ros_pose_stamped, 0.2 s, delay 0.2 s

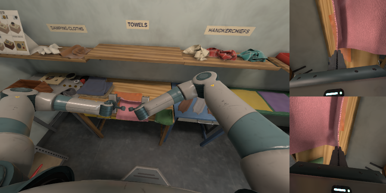R 632 35 881, 81 -7 -59, 59 0 81, 3. L 635 276 881, 81 7 -59, -59 0 -81, 3. Base. Camera 135 10 1486, 67 7 -74, 10 -100 0
right_pose: {position: {x: 0.6323, y: 0.0347, z: 0.8810}, orientation: {x: 0.642, y: 0.618, z: 0.298, w: 0.343}}
right_gripper: {position: 0.0027}
left_pose: {position: {x: 0.6350, y: 0.2756, z: 0.8808}, orientation: {x: -0.640, y: 0.619, z: -0.300, w: 0.343}}
left_gripper: {position: 0.0025}
base: {forward: 0.0000, left: 0.0000, turn_left: 0.000}

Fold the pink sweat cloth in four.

right_pose: {position: {x: 0.6320, y: 0.0351, z: 0.8807}, orientation: {x: 0.641, y: 0.617, z: 0.299, w: 0.344}}
right_gripper: {position: 0.0000}
left_pose: {position: {x: 0.6351, y: 0.2755, z: 0.8809}, orientation: {x: -0.639, y: 0.619, z: -0.301, w: 0.344}}
left_gripper: {position: 0.0000}
